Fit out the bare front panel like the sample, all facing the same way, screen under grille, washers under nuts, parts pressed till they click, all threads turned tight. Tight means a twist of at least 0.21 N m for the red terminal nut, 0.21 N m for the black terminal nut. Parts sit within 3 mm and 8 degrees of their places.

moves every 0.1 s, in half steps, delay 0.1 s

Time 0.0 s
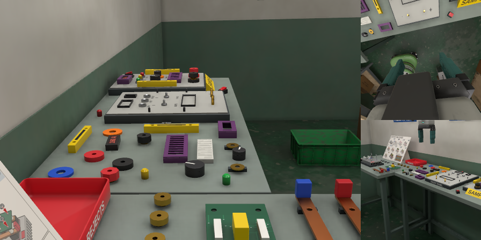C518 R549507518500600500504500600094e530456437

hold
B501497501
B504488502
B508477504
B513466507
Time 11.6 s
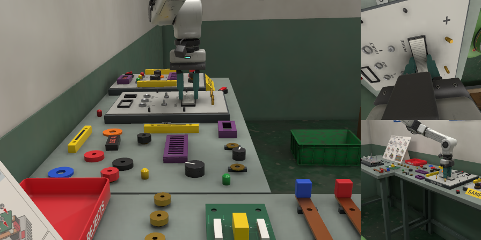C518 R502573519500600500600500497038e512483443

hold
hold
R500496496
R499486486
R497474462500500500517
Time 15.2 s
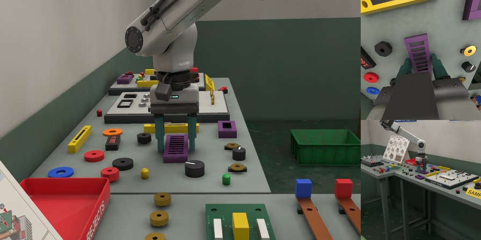C518 R495580442500600500600500499047e541474392

R500498500500500500460
R500498500500500500490
R500500500500500500490
R500500500500500500490
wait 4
R501488510
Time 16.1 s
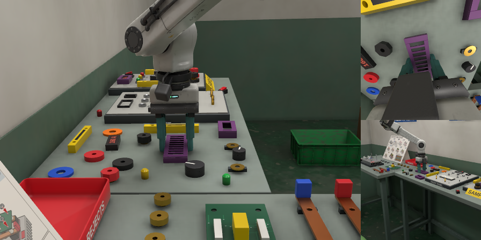C518 R495580442500600500600500499046e541474392

R504474528
R507452565e471480512
R511440601e452478529
R511448627500502500500e438492552
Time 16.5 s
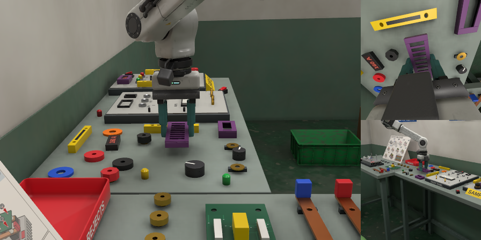C518 R496571455500600500600500499046e535471395

R512468639e435510572
R516486645e436524588
R516496645e439530600
R514500643500502500500e444530608
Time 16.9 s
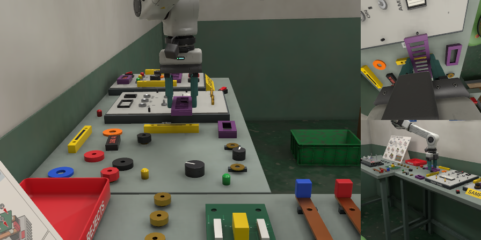C518 R499567485500600500600500498046e521475413

R514500643e452528615
R513498633e462524612
R512500617e473520602
R506500581
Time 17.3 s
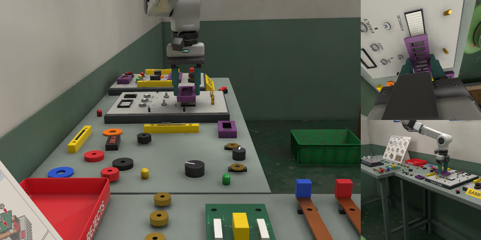C518 R502567516501600499600499497046e512480437

R505502542
R501506516
R500510504
R500508500
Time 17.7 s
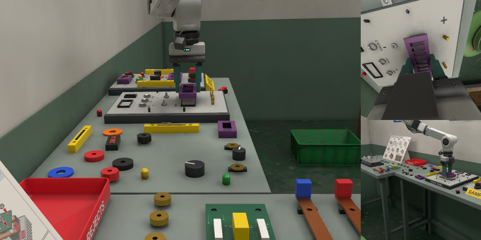C518 R502568519500600500600500498046e512481442

hold
hold
hold
R502506500
R502512500
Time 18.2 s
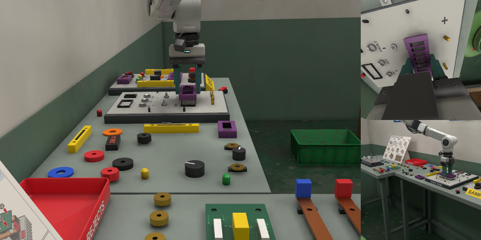C518 R502569519500600500600500497046e512482442

R502514500
R500510500
R500510500
R500510500
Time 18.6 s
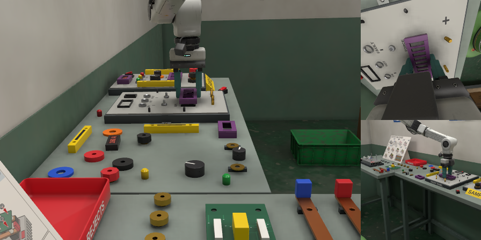C518 R502572519500600500600500498046e513483443

R500510500
R500510500
R500510498
R500514498
R502518498
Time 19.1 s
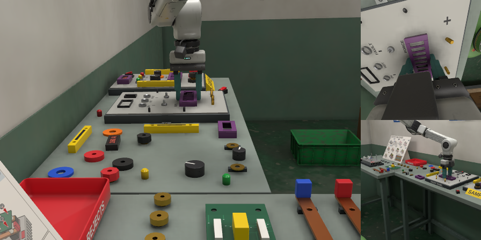C518 R502573519500600500600500498046e513484443

R502522498
R502528498
R502530496
R502530496
hold
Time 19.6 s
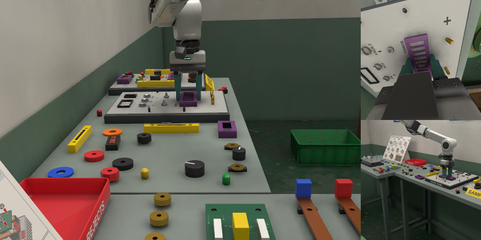C518 R502573519500600500600500498046e513484443

hold
R502514498500500500509
R500502500500500500510
R500500500500500500507
hold
R500498500
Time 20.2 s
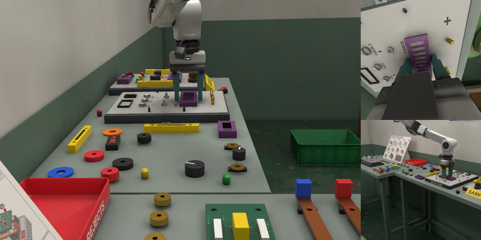C518 R502574519500600500600500498053e513485443

R500496500
R500488498e494488500
R496478494
R484462475
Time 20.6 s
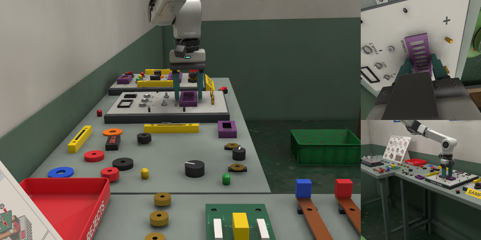C518 R501570518500600500600500497053e512483442

R469452452500498500500
R451464420500496500500
R437482397500496500481e514470421
R430494387500496500500
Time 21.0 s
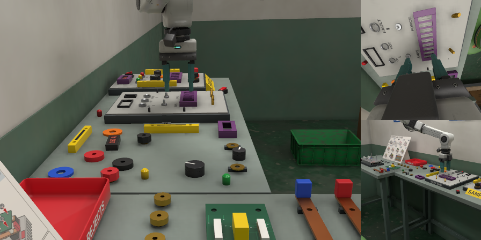C518 R492564503500600500600500500053e514477429

R428498385500496500500
R430500385500496500500
R428500385500496500500e524486448
R428502387500496500500e519486459
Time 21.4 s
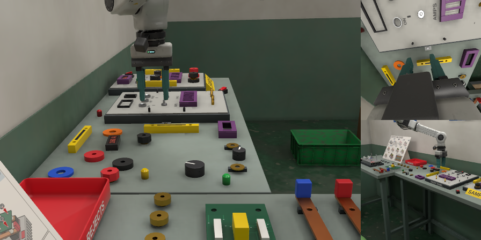C518 R477564479500600500600500502037e519473415

R430506387500496502500e516490467
R433516395500496502500e516504479
R442528408500496500500e513514493
R460536437
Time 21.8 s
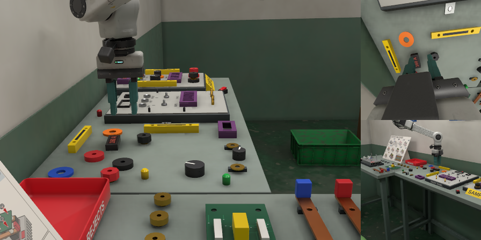C518 R463567456501600501600499505034e522474410

R478534464
R493522487
R498510498
hold
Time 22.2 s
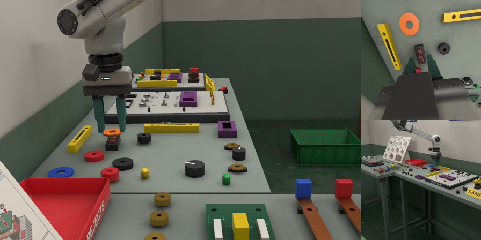C518 R460572451501600500600499506034e523477412

hold
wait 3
R502500502
hold
hold
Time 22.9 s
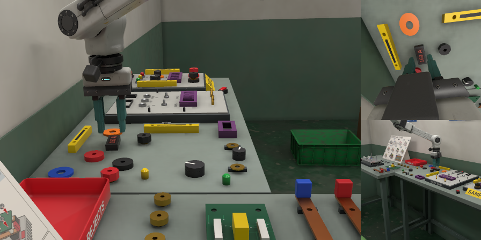C518 R460572452500600500600500506034e523477412

hold
R500512502
R500524504500498502500
R502528502
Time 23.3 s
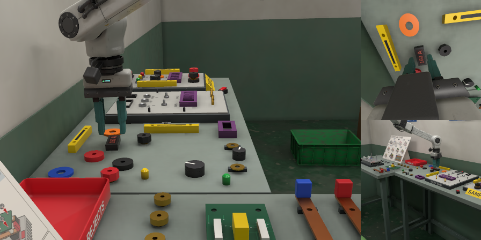C518 R460576452500600500600500506034e523478413

R502524500
R500518500
R500508500
R500502500
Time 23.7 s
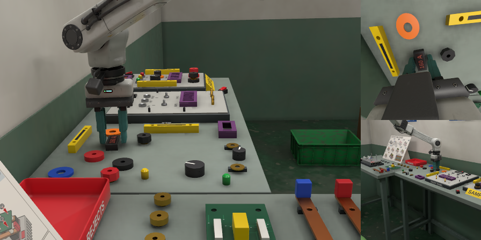C518 R460579452499600500600501506034e523481415

R500500500500500500466
hold
hold
hold
hold
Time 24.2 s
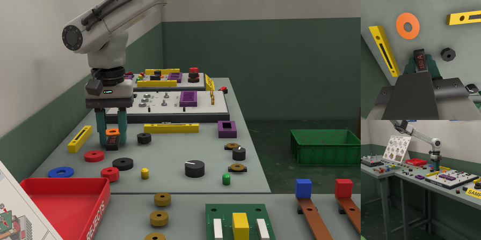C518 R460579452499600500600500506026e523481415

hold
hold
hold
R501488512
R500476528500502500500
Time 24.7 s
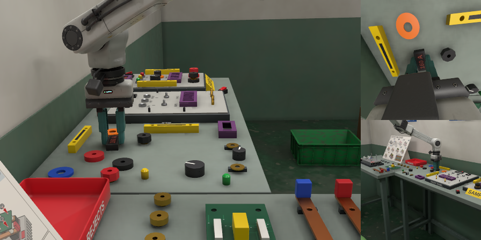C518 R460578453500600500600500507025e523480415

R497456564
R497442600500504500500e461468535
R497452628500506498500e451472563
R496472638500506498500e452486585
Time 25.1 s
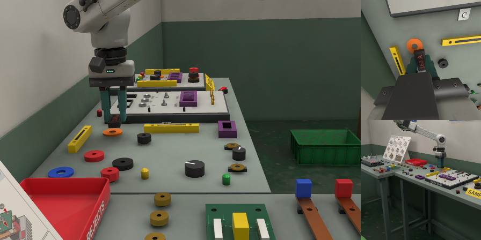C518 R460568476500600500600500503025e516475422

R498490644500506500500
R496496642500506502500
R497500632502506500500
R496500616502506500500e481502601
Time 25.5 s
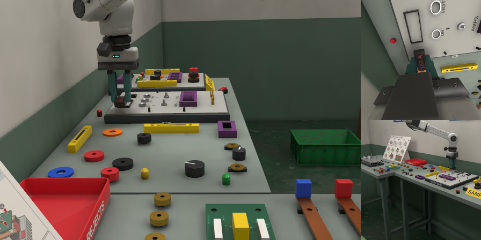C518 R459567505501600501600499499025e509476444

R498500580
R499502544
R499506516
R500510504
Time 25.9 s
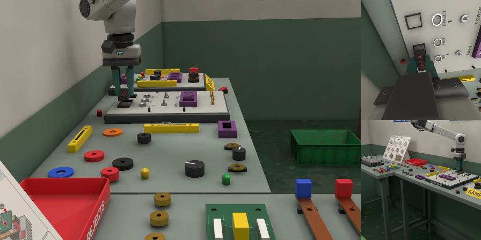C518 R458568513500600501600500498025e507477455

R500508500
hold
R500500500
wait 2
R502504500
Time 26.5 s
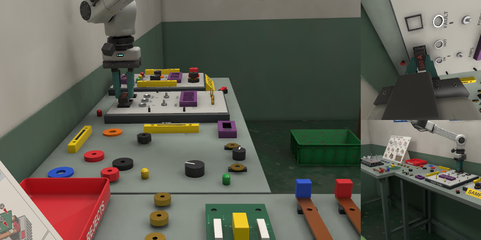C518 R458569514500600501600500497025e508477456

R502510500
R500512500
R500512500
R500510500
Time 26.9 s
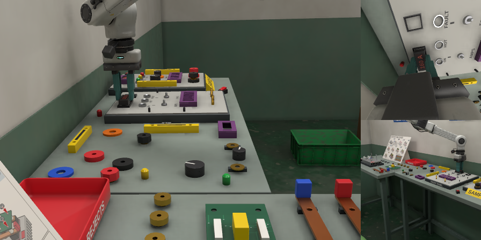C518 R458572514500600501600500497025e508479457

R500510500
R502510500
R502514498
R502518498
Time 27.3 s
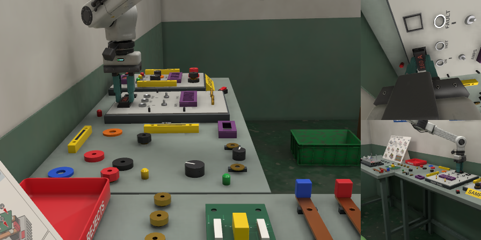C518 R458572514500600501600500497025e508479457

R504522498
R504526498
R504530498
R506534498
R506538496
hold
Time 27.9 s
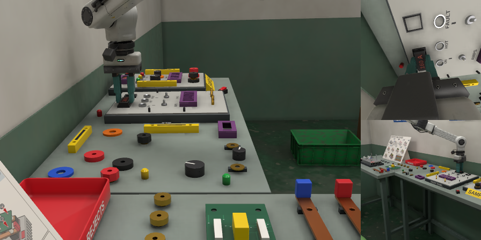C518 R458573514500600501600500498025e509479458

hold
R502518498500500500509
R500504500500500500510
R500500500500500500507
hold
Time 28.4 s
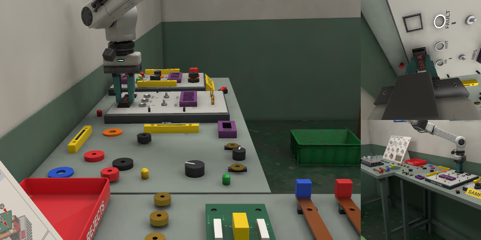C518 R458573514500600501600500498025e508480457

hold
R502498500
R502488500
R506478496500500500517
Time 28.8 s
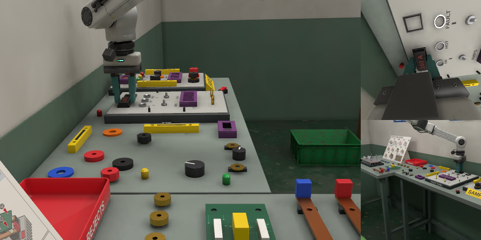C518 R459572514500600501600500498032e508479456

R523464484e493474453
R548456467
R576468445
R599486431498502500500
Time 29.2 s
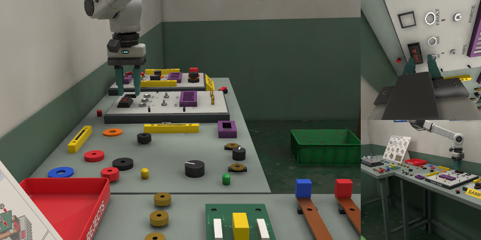C518 R468564507499600501600501498048e509474441

R610496424e532492390
R614498424e537490396
R614500422e543492403
R614502422e549492407
